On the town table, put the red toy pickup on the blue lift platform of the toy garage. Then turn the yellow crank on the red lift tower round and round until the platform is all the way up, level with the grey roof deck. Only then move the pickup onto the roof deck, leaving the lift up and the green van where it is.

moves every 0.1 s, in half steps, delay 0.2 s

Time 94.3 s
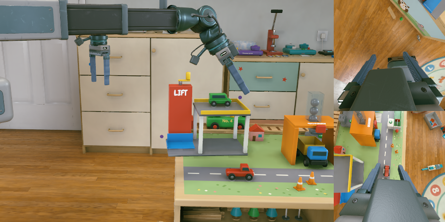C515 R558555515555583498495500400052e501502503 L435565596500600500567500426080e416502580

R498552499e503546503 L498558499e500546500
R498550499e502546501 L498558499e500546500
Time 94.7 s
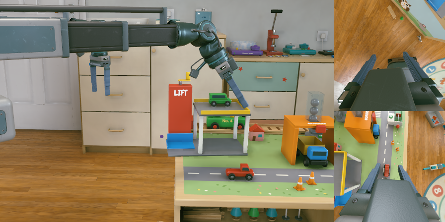C515 R558565515555583498495500400052e502512503 L435575596500600500567500426080e416512580

R499548502e500546503 L500554500e500546500
R500552500e505546504 L500558500e502546501
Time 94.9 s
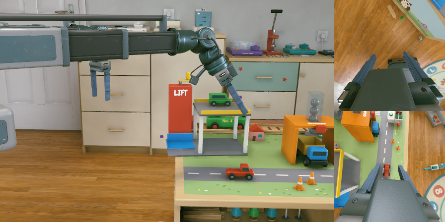C515 R558570515556583497495500400052e501517503 L435580596500600500567500426080e416517580

R498552499e504546501 L498558499e500546500
R498550499e502546501 L498556499e500546500
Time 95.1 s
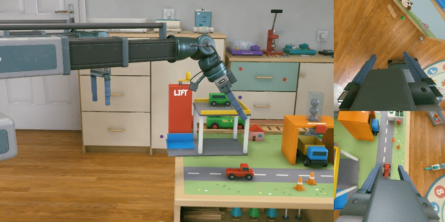C515 R558575515555583497495500400052e501523504 L435585596500600500567500426080e416523580

R498550499e502546501 L497556500e500546500
R500550500e503546503 L499558502e500546500
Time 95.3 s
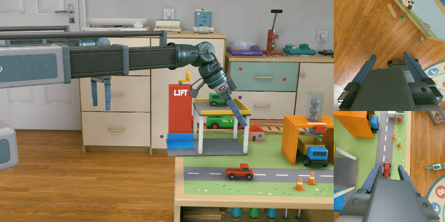C515 R558580515555583498495500400052e501527503 L435590596500600500567500426080e416527580

R498550499e502546501 L500558500e500546500
R498550499e502546501 L498556499e500546500
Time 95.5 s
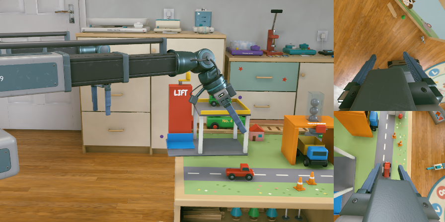C515 R558585515555583498495500400052e501532503 L435595596500600500567500426080e416532580

R498550499e502546501 L498556499e500546500
R500550500e503546503 L498556499e500546500
